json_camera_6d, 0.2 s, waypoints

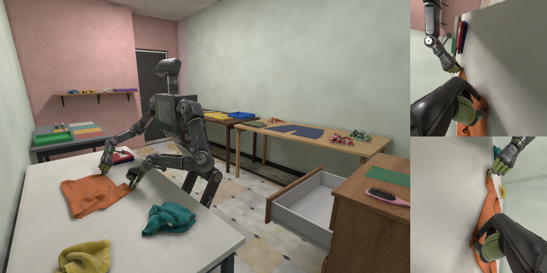R -672 247 1305, -45 89 -11, 61 21 -76, 0, tips 16 40 121, 17 54 122, 6 43 68, -10 40 60, -21 40 54. L -422 285 1146, -45 88 -12, 61 20 -77, 8, tips 15 -31 124, 15 -64 126, 6 -44 74, -10 -40 66, -22 -39 60. Base. Camera 1370, -2 -96 -27
{"right": {"position": [-0.672, 0.247, 1.305], "rotation": [0.651, 0.414, 0.636, 0.610, 0.213, -0.763], "gripper": 0.000, "thumb": [0.016, 0.040, 0.121], "index": [0.017, 0.054, 0.122], "middle": [0.006, 0.043, 0.068], "ring": [-0.010, 0.040, 0.060], "little": [-0.021, 0.040, 0.054]}, "left": {"position": [-0.422, 0.285, 1.146], "rotation": [0.656, 0.420, 0.627, 0.606, 0.202, -0.769], "gripper": 0.008, "thumb": [0.015, -0.031, 0.124], "index": [0.015, -0.064, 0.126], "middle": [0.006, -0.044, 0.074], "ring": [-0.010, -0.040, 0.066], "little": [-0.022, -0.039, 0.060]}, "base": [0.000, 0.000, 0.000]}

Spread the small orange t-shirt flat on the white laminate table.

{"right": {"position": [-0.670, 0.250, 1.305], "rotation": [0.653, 0.406, 0.639, 0.611, 0.214, -0.762], "gripper": 0.000, "thumb": [0.020, 0.067, 0.107], "index": [0.023, 0.028, 0.108], "middle": [0.006, 0.043, 0.065], "ring": [-0.010, 0.040, 0.059], "little": [-0.021, 0.040, 0.053]}, "left": {"position": [-0.422, 0.288, 1.147], "rotation": [0.662, 0.411, 0.627, 0.607, 0.196, -0.770], "gripper": 0.000, "thumb": [0.016, -0.036, 0.124], "index": [0.016, -0.057, 0.126], "middle": [0.006, -0.044, 0.074], "ring": [-0.010, -0.040, 0.066], "little": [-0.021, -0.039, 0.059]}, "base": [-0.001, 0.000, 0.000]}
